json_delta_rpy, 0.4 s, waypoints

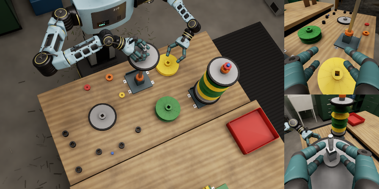R 404 72 373, 40 77 -50, 89 -46 0, 21, tips 19 -20 129, 19 17 128, -19 26 131, -19 -26 131. L 392 290 145, 42 -77 -47, -88 -48 0, 57, tips 19 36 131, 19 -37 131, -19 -37 131, -19 37 131. Base. Camera 982 -342 1589, -29 23 -93, 44 89 8

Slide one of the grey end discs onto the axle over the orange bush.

{"right": {"position": {"x": -0.7, "y": -0.4, "z": -116.7}, "rotation": {"roll": -0.2, "pitch": 0.1, "yaw": 0.1}, "thumb": {"thumb_x": 0.0, "thumb_y": 0.2, "thumb_z": -0.1}, "index": {"index_x": 0.0, "index_y": -0.3, "index_z": -0.1}, "middle": {"middle_x": 0.0, "middle_y": -8.7, "middle_z": -2.1}, "ring": {"ring_x": 0.0, "ring_y": 9.1, "ring_z": -2.4}}, "left": {"position": {"x": -29.4, "y": 19.4, "z": -53.4}, "rotation": {"roll": 1.0, "pitch": 1.0, "yaw": -9.4}, "grip": 0.46, "thumb": {"thumb_x": 0.0, "thumb_y": -1.0, "thumb_z": -0.5}, "index": {"index_x": 0.0, "index_y": 2.5, "index_z": 0.5}, "middle": {"middle_x": 0.0, "middle_y": 2.5, "middle_z": 0.5}, "ring": {"ring_x": 0.0, "ring_y": -2.5, "ring_z": 0.5}}, "base": {"forward": -0.1, "left": -0.2, "turn_left": 0.0}}
